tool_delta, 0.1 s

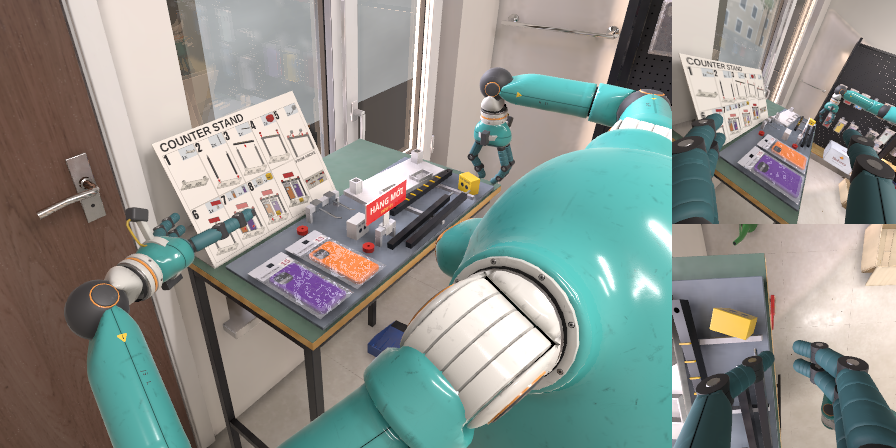R 366 614 1127, 8 100 3, 75 -4 -66, 20, tips 0 -19 146, 12 18 147, -12 18 147. L -215 437 673, 38 7 92, 89 -32 -34, 126, tips 0 75 145, 12 -74 147, -12 -74 147. Base. Camera 713, -2 55 83, 100 3 0

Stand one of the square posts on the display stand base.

R500500500500500500501t500500500i500501501m500501500 L500500500 B512532499
